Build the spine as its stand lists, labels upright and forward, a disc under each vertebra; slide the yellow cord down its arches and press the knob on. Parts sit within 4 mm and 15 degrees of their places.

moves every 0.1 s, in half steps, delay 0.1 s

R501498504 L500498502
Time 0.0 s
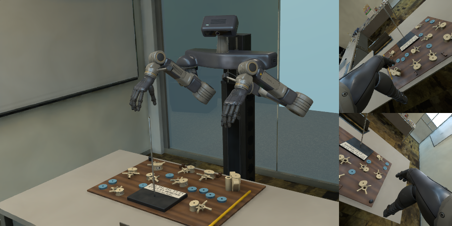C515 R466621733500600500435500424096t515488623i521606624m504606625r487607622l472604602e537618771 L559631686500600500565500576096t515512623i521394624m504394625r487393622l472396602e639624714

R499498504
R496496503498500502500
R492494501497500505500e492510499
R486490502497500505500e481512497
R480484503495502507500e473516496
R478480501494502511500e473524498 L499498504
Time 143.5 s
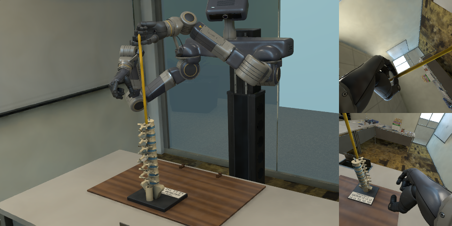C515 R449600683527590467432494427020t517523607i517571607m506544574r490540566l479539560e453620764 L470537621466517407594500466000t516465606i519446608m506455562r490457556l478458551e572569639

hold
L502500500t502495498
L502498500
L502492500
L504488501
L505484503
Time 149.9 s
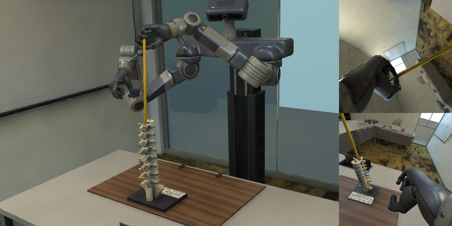C515 R449600683527590467432494427020t517523607i517571607m506544574r490540566l479539560e453620764 L474541621467524409594500466000t518465607i519446609m506455562r490457556l478458551e575570638

L500516502
L500524500
L500526500
L500532502
L499538504
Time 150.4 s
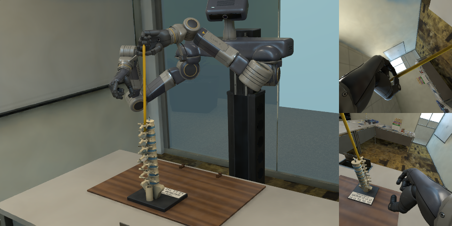C515 R449600683527590467432494427020t517523607i517571607m506544574r490540566l479539560e453620764 L473547621467524409594500466000t518465607i519446609m506455562r490457556l478458551e575573637

L498546502
L498554502
L498564502
L498570502502500498500e511538494
L496574503
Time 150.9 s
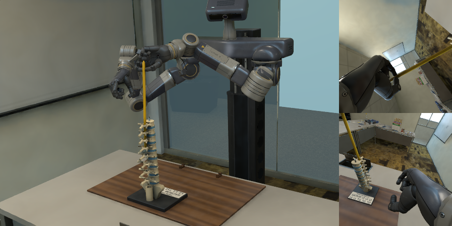C515 R449600683527590467432494427020t517523607i517571607m506544574r490540566l479539560e453620764 L472564622467525409594500466000t518465607i519446609m506455562r490457556l478458551e577585635

L496576503500500500500
L497580505
L498578502
L498582502t500495497
L496582501e509550507
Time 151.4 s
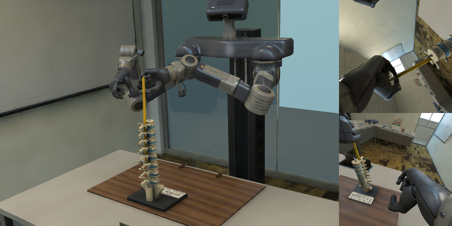C515 R449600683527590467432494427020t517523607i517571607m506544574r490540566l479539560e453620764 L471583622467524409594500466000t518465607i519446609m506455562r490457556l478458551e579596635

L496574501e509542507
L498566500e509538507
L500554502
L500544502
L500534500
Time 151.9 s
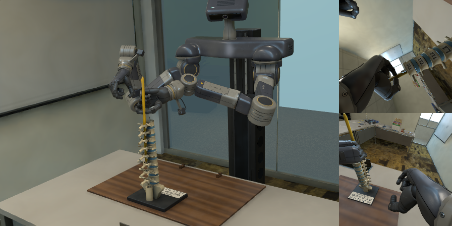C515 R449600683527590467432494427020t517523607i517571607m506544574r490540566l479539560e453620764 L469602623467524409594500466000t517465607i519446609m506455562r490457556l478458551e581609637

L500528500
L502522498
L502518498
L502510498
L502504500
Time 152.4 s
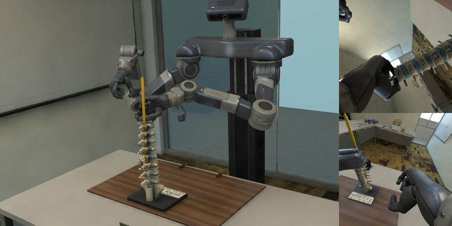C515 R449600683527590467432494427020t517523607i517571607m506544574r490540566l479539560e453620764 L469607623467525409594500465000t517465607i519446609m506455562r490457556l478458551e582612638

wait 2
Lt502496498i501504498
Lt500499499i500501499
Lt500501500i500499500
Lt500502500i500498500
Lt500504501i500496500
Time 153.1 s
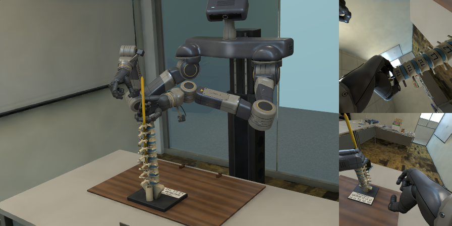C515 R449600683527590467432494427020t517523607i517571607m506544574r490540566l479539560e453620764 L469608623467525409594500466001t517466606i519445609m506455562r490457556l478458551e582612639

Lt500505500i499493500m500500501r500500501l500500501
Lt500507501i499490499m500501505r500500503l501502503
Lt501503499m500502507r500501504l500501503
Lm500502508r500502507l501502505
Li500499500m500500506
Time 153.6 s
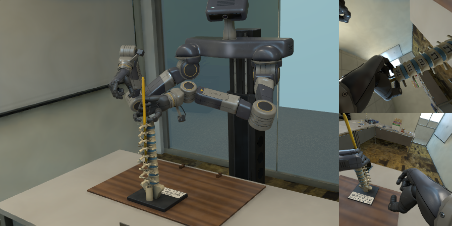C515 R449600683527590467432494427020t517523607i517571607m506544574r490540566l479539560e453620764 L469607623467525409594500466012t517473607i518434608m506456568r490458559l478460554e582612639

Lm500500505r500500503l500500503
Lr500500502l500500502
Lr500500502
L502488502
L504474501r500501501l501500501
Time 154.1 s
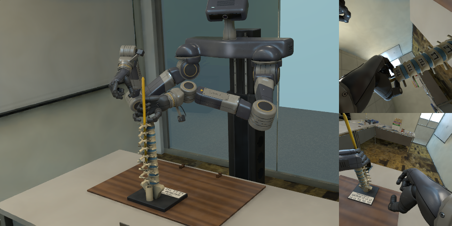C515 R449600683527590467432494427020t517523607i517571607m506544574r490540566l479539560e453620764 L469607623467525409594500466011t518472606i518434608m506457574r490459565l478461558e582612638

L504458501r500501501
L504446499
L504434499
L506424499e490448489
L506418501e489444492
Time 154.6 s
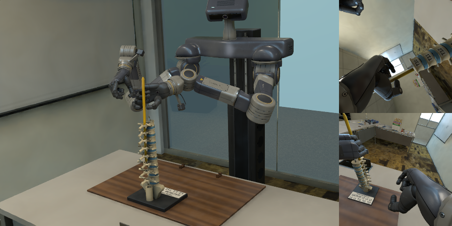C515 R449600683527590467432494427020t517523607i517571607m506544574r490540566l479539560e453620764 L470591622467525409594500466011t518472606i518434608m506457574r490460566l479461559e580602636

L506418501e491446493
L504428501
L504440499
L504456499
L504470501
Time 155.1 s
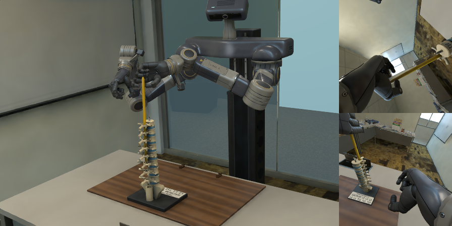C515 R449600683527590467432494427020t517523607i517571607m506544574r490540566l479539560e453620764 L470573622467525409594500466011t518472606i518434608m506457574r490460566l479461559e577590635

L504484501
hold
hold
L505498495
L507498491i500501499
L507500491t500497500i500503499m500500499r500500499
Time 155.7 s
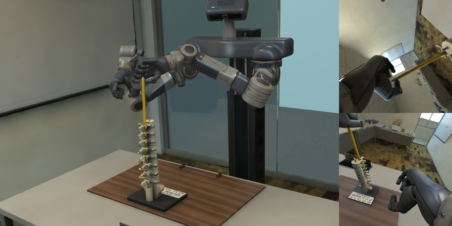C515 R449600683527590467432494427020t517523607i517571607m506544574r490540566l479539560e453620764 L471571622467525409594500466011t518472606i518434608m506457574r490460566l479461559e577589635

L505500493t500500501i500501500m500499500r500499500
Lt500498499i500502499r500500499
L504498499t499500500i500500501m500500501r500500501
Lt500497500i500504500
Lt500496501i500504501
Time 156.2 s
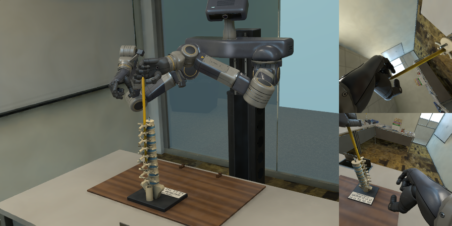C515 R449600683527590467432494427020t517523607i517571607m506544574r490540566l479539560e453620764 L471571620467525409594500466008t517470606i518436608m506457574r490460566l479461559e578589635

Li500505500
Lt500497500i501505500
Lt500498500i501505500
Lt500498500i501505500
Lt500498500i500505500
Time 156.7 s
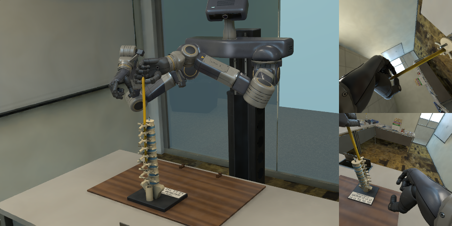C515 R449600683527590467432494427020t517523607i517571607m506544574r490540566l479539560e453620764 L471571620467525409594500466001t517466607i519443609m506457574r490460567l479461559e578589635

Lt500500499i500502499r500500499
Lt500498497i500503497m500500497r500500497l500500498
Lt501497497i501504497
Lt501494497i501505497m500500497r500500497l501500497
Li501505498m500500497r500500497
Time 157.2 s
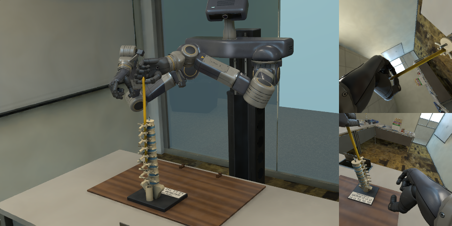C515 R449600683527590467432494427020t517523607i517571607m506544574r490540566l479539560e453620764 L471571620467525409594500466000t518465606i519445608m506457572r490460564l479461557e578589635

Lt500496499m500500497r500500497l501499498
Lm500500497r500500497l500500498
Lm500500497r500500497l500500498
L502496502
L502492502t500495498m500500497r500499497l500499498
